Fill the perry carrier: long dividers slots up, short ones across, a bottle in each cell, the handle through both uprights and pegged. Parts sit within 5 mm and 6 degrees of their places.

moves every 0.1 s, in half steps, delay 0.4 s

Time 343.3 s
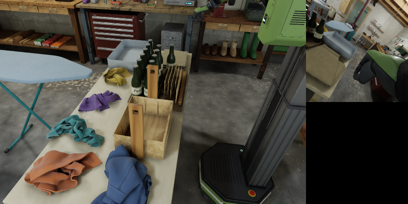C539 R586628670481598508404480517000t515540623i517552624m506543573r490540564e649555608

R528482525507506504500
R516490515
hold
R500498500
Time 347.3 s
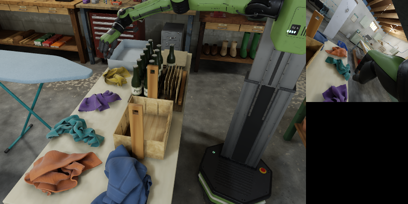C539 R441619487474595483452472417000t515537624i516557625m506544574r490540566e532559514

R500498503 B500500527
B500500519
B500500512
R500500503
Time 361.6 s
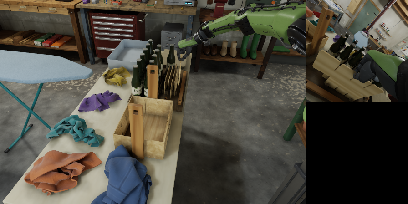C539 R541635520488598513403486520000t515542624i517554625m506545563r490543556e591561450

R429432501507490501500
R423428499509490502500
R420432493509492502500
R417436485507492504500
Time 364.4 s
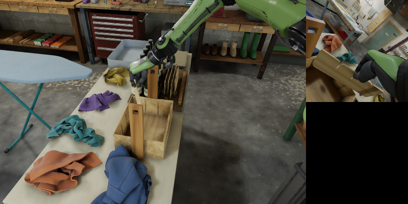C539 R483630441486598513402488485000t515542624i517554625m506545563r490543556e564533446

R531508495499530504500
R521504503499524504500
R514502505500516503500
R509502505501512501500
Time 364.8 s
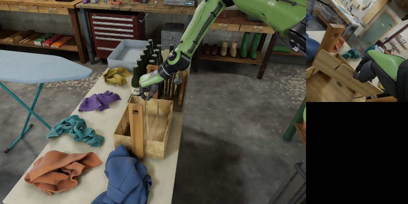C539 R494637428491599512401490505000t515542624i517554625m506545563r490543556e562534446

R504500504501508501500
hold
hold
hold
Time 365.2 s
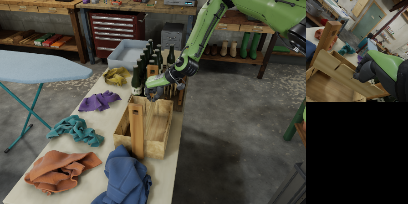C539 R500638428490599513403487523000t515542624i517554625m506545563r490543556e563536446

R503500500
hold
R500502500
R500502500501498499500
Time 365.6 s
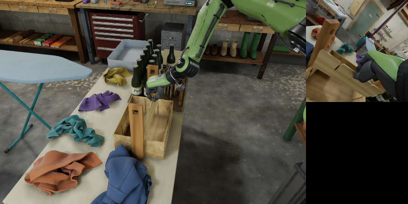C539 R500638429490598514404486526000t515542624i517554625m506545563r490543556e562535446

hold
R500500500
hold
hold
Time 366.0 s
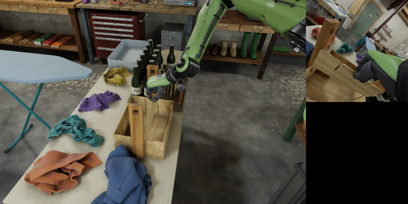C539 R500638429490598514404487526000t515542624i517554625m506545563r490543556e562535446

R500500500
hold
R500510500e500510500
R500526500e500528500
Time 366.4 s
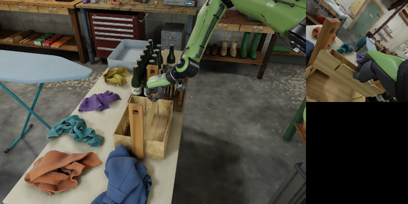C539 R500639429490598515404487525000t515542624i517554625m506545563r490543556e562535446

R500544500e493538496
R499550499e488542495
R499548499e499546499
R500536497e507542504
R501518499
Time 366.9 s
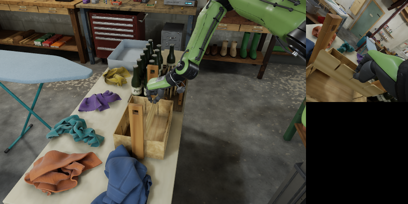C539 R501642430490598515404487525000t515542624i517554625m506545563r490543556e562538446

hold
hold
hold
hold
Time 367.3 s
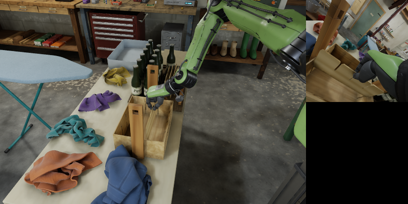C539 R500651429490598515404487525000t515542624i517554625m506545563r490543556e562547446

R500502500e501504501
R500514500e501518501
R501532499e500532500
R501548499e488538495
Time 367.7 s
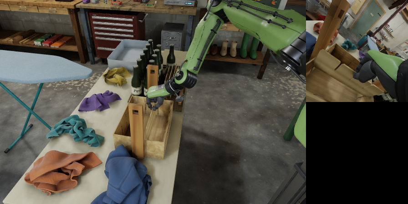C539 R500651429490598515404487525000t515542624i517554625m506545563r490543556e562548446

R499556499e478538491
R499558499e477538490
R499552499e490542496
R501540499e517552508
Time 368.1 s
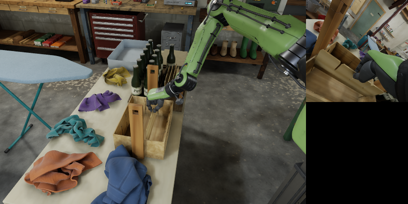C539 R501655429490598515404487525000t515542624i517554625m506545563r490543556e562551446

R501522499e523540510
hold
hold
hold
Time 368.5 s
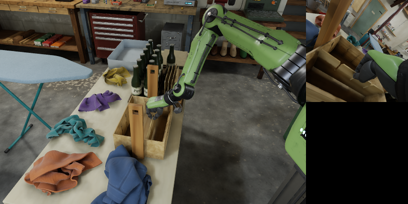C539 R500666429492599515404488525000t515542624i517554625m506545563r490543556e559560445

hold
Rt505522490i504477489
Rt502510496i502489496
Rt500499500i500501500
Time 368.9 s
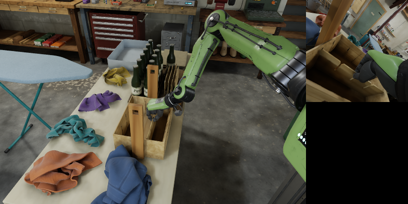C539 R500668429490598515404487525000t515542624i517554625m506545563r490543556e562565446

Rt499498500i499502500
Rt500497500i499503500
Rt500497500i499503500
hold
Rt500497500i500501500m500499503r500499503
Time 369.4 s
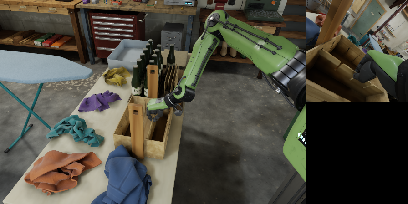C539 R500668429490598515404487525000t516541624i517555625m506545563r490543556e562565446

Rt500497500i500501500m500499504r500497506
Rt500497500m500499508r500497507
Rr500498506
Ri500501500r500500504
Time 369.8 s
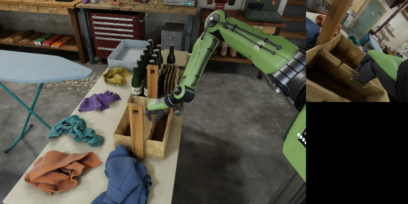C539 R500668429490598515404487525000t515537624i516559625m506545563r490543556e562565446

Rm500500502
Rm500500502
R500492500m500500502r500500501e500494500
R500480500m500500502e500480500
